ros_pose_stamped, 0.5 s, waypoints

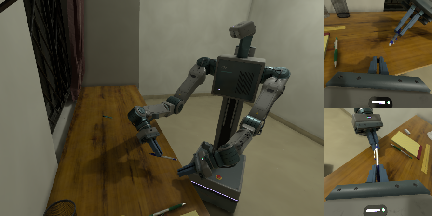R 830 -188 824, 26 76 -60, 94 -6 33, 9. L 846 -72 785, 39 -77 -51, -90 -44 -1, 7. Camera 1425 105 1338, -82 -40 -40, -47 88 6
right_pose: {position: {x: 0.8303, y: -0.1877, z: 0.8244}, orientation: {x: -0.600, y: -0.663, z: -0.411, w: 0.177}}
right_gripper: {position: 0.0089}
left_pose: {position: {x: 0.8457, y: -0.0721, z: 0.7848}, orientation: {x: 0.736, y: -0.461, z: 0.424, w: 0.258}}
left_gripper: {position: 0.0069}

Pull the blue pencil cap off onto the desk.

right_gripper: {position: 0.0000}
left_pose: {position: {x: 0.8482, y: -0.0756, z: 0.7657}, orientation: {x: 0.739, y: -0.451, z: 0.428, w: 0.262}}
left_gripper: {position: 0.0189}
